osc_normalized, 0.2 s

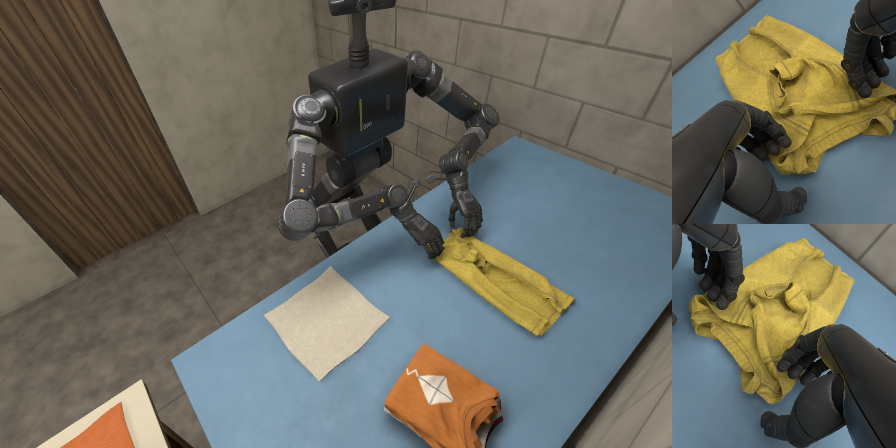R 388 -69 822, 1 15 -99, 98 20 4, 45, tips 15 17 124, 21 76 125, 4 77 125, -12 77 122, -28 79 109. L 404 61 822, 1 -14 -99, -98 21 -4, 45, tips 15 -17 124, 21 -77 126, 4 -77 125, -13 -77 121, -28 -79 109. Base. Camera 892 -731 1712, -61 39 -69, 61 79 -9

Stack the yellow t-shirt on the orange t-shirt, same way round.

[0.002, 0.000, -0.008, 0.000, 0.000, 0.000, 0.06, 0.000, 0.000, 0.000, 0.000, 0.000, 0.000, 0.000, 0.000, 0.000, 0.000, 0.000, 0.000, 0.000, 0.000, 0.000, -0.005, 0.000, -0.009, 0.000, 0.000, 0.000, 0.06, 0.000, 0.000, 0.000, 0.000, 0.000, 0.000, 0.000, 0.000, 0.000, 0.000, 0.000, 0.000, 0.000, 0.000, 0.000, 0.000, 0.000, 0.000]
